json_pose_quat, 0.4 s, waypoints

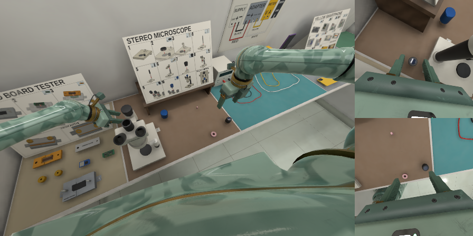R 399 -338 177, 0 0 -100, 13 -99 0, 77. L 522 174 87, 23 -52 -82, -92 -39 -1, 48. Base. Camera 133 -19 605, 50 -15 -85, -28 -96 0
{"right": {"position": [0.399, -0.338, 0.177], "rotation": [0.001, 0.998, 0.067, -0.001], "gripper": 0.077}, "left": {"position": [0.522, 0.174, 0.087], "rotation": [0.162, 0.795, -0.526, 0.253], "gripper": 0.048}, "base": [0.000, 0.000, 0.000]}

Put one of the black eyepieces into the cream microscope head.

{"left": {"position": [0.521, 0.172, 0.039], "rotation": [0.161, 0.794, -0.528, 0.254]}}
